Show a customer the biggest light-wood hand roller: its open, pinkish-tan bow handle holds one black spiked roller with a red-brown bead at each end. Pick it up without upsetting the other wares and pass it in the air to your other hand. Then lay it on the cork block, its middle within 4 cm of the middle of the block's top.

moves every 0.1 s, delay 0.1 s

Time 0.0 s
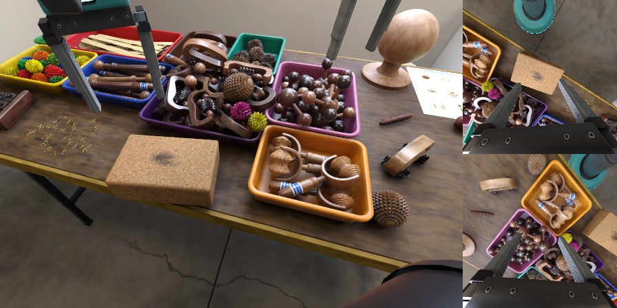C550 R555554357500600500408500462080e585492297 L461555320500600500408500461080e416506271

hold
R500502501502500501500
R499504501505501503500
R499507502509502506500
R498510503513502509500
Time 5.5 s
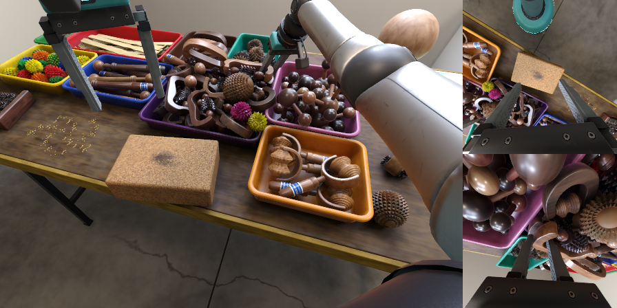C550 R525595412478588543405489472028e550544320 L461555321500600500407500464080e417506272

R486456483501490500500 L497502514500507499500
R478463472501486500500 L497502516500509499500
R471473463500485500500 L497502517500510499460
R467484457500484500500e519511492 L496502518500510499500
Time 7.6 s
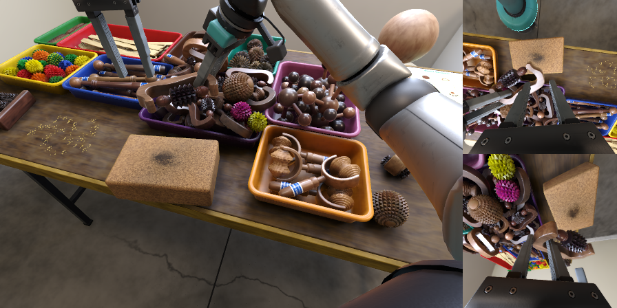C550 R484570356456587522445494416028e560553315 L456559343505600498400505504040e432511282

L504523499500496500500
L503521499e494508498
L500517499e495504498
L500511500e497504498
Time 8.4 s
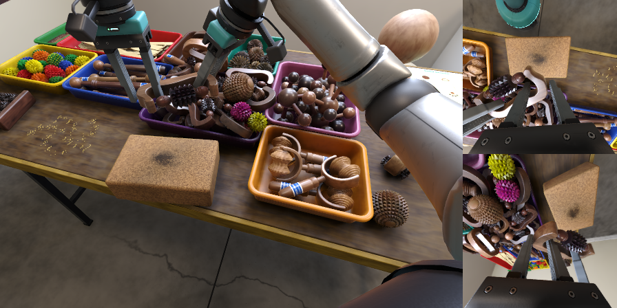C550 R484570356456587522445494416028e560554315 L457571343505600498400505499040e429517281

hold
hold
hold
hold
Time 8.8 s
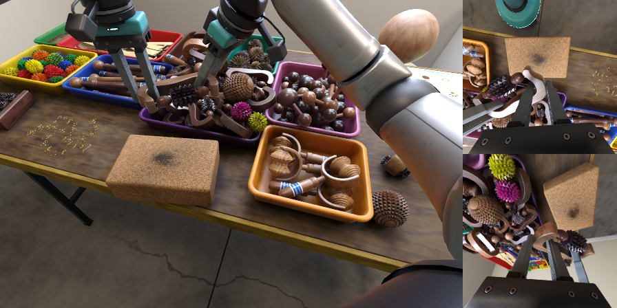C550 R484570356456587522445494416028e560553315 L457571343505600498400505499025e429517281

hold
hold
hold
R499500500500500500515
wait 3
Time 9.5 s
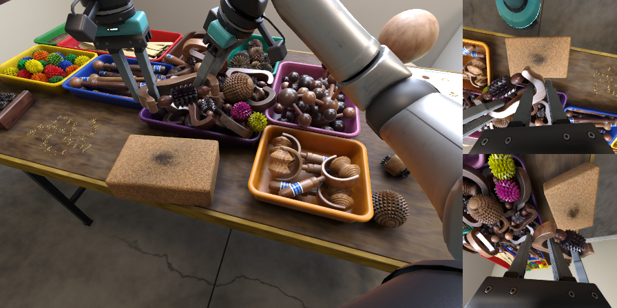C550 R484570356456587522446494416037e560554315 L457571343505600498400505499024e429517281

hold
hold
R502496499
R505489497
R513480494
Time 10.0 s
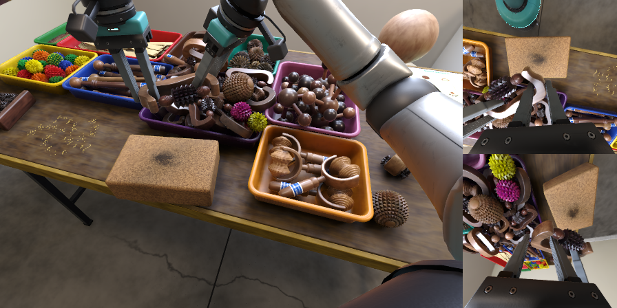C550 R485568356456587522446494416043e560553315 L457571343505600498400505499023e429517281

R524474490
R533476488 L498501498500501500500
R540485487 L494504496500503500500
R538494488 L487511493500506500500
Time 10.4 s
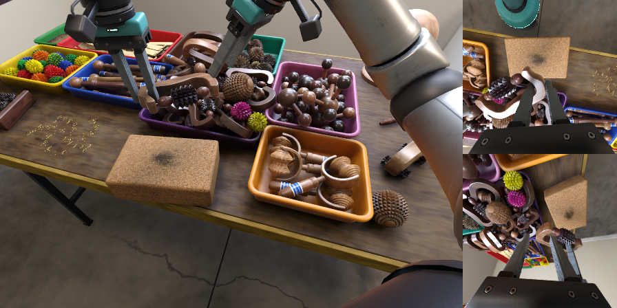C550 R496559352456587523446494416043e567549314 L457571342504600498400504500023e428517281

R529498491 L480519490499510500500
R516499495499500500537 L477528488499514501500
R506500499 L479536488499516501500
L484540490498516501500
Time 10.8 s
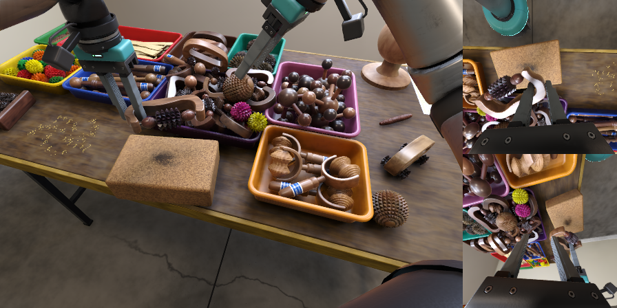C550 R507558349456587522446494416052e578548309 L449581337503600496402503517023e421521278

R500500500 L489541494498515501500
L494536497499512501500
R500500500 L497528498500508501500e500510499
L499519500
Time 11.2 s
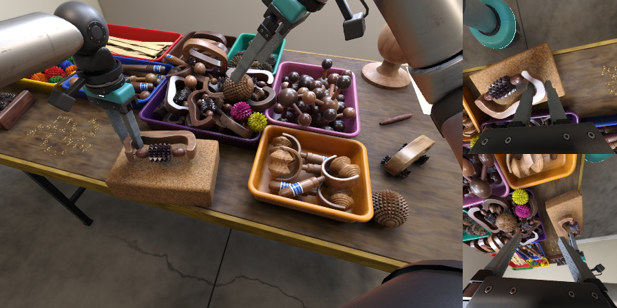C550 R507558348456587522446493416080e578548309 L444598335500600493407503537023e419530276

L500513500
L500508500
L500505500
L500504500
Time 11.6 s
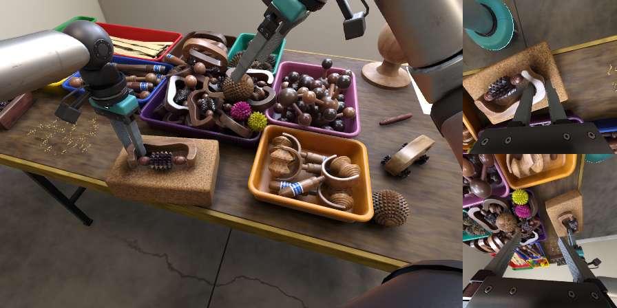C550 R507557349456587522445493416080e578548309 L444602335501600494408503539023e419533276

hold
hold
L500500500500500500500
hold
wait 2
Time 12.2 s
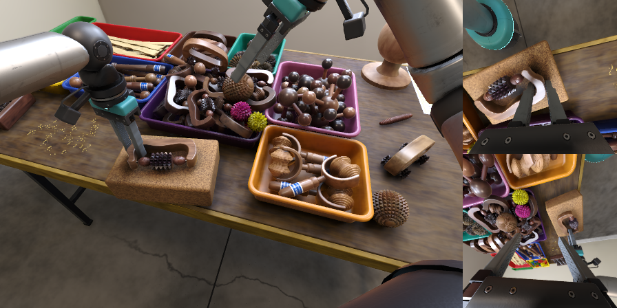C550 R507557349456587522445493416080e578548309 L444603335501600494408504539023e419533276

L500500500500500500517
hold
hold
hold
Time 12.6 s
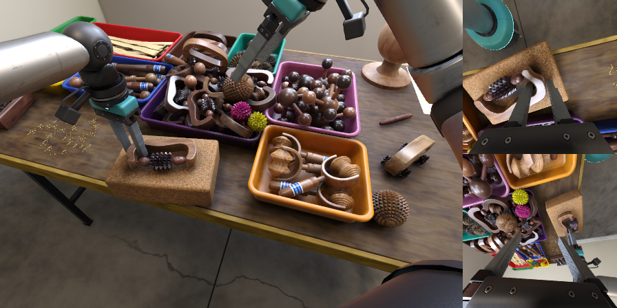C550 R507557349456587522445493416080e578548309 L444603335501600494408504539036e419533276

L500499500
L500497500500500501500
L500491501
L500481501
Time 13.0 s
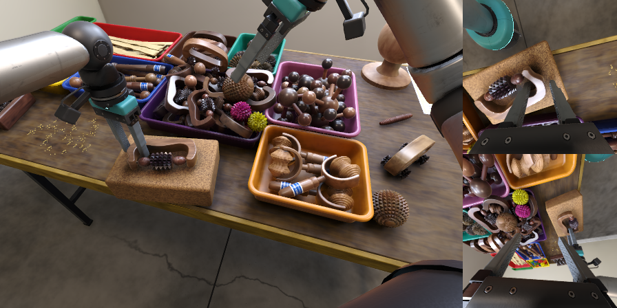C550 R507557349456587522445493416080e578548309 L444602335501600494408503539040e419533276

L499470500
L497461496
L495458491499500500539
L493460486
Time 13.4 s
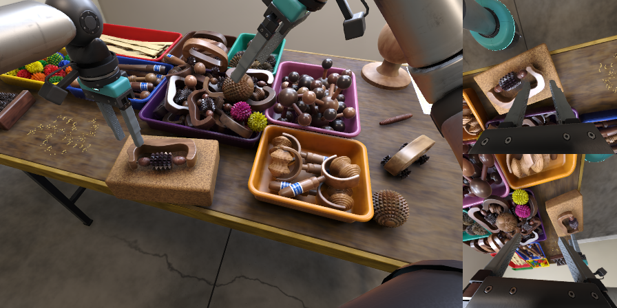C550 R507557349456587522445493416080e578548309 L444590334500600494408503539040e417527276

L493467484e486480488
L494477487
L496487492
L499495497
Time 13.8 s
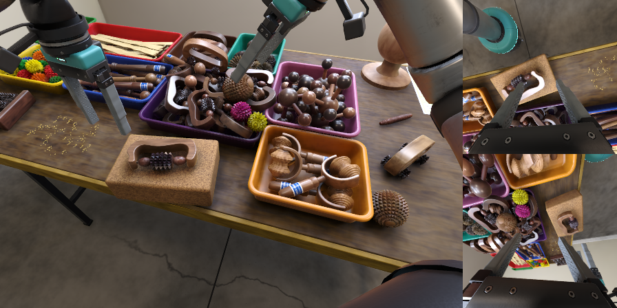C550 R507557349456587522446493416080e578548309 L441576329500600494408503539072e412519271

hold
L500500500
hold
hold
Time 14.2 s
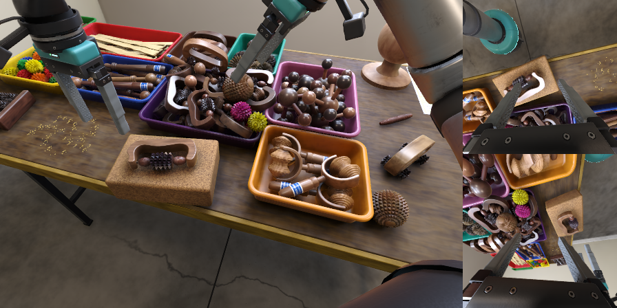C550 R507558349456587522445493416080e578548309 L441575328501600493408503539079e412519271

hold
hold
hold
hold
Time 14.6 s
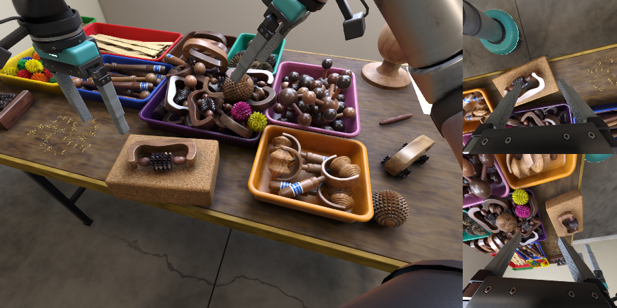C550 R507557349456587522445493416080e578548309 L440575328501600493408503539079e412519271

hold
hold
hold
hold
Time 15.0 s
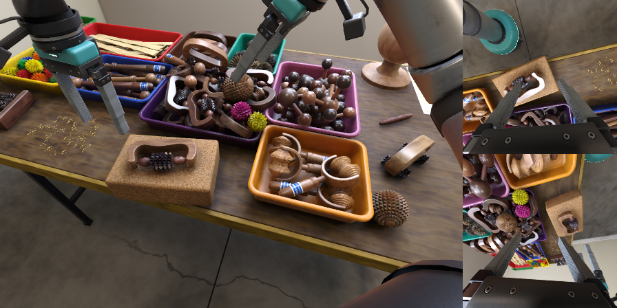C550 R507557349456587522445493416080e578548309 L440575328501600493408503538079e412519271

done
